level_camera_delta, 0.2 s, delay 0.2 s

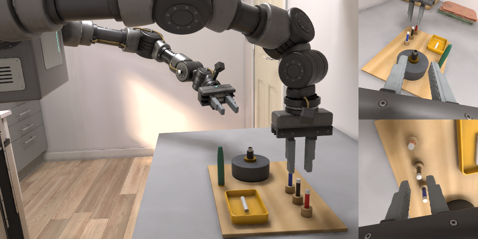R 242 281 628, 0 100 1, -100 0 1, 26. L 134 213 912, 27 31 -91, -96 0 -28, 34. Camera 378, -2 25 97, 100 6 0

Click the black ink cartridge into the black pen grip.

R498537499 L500500500
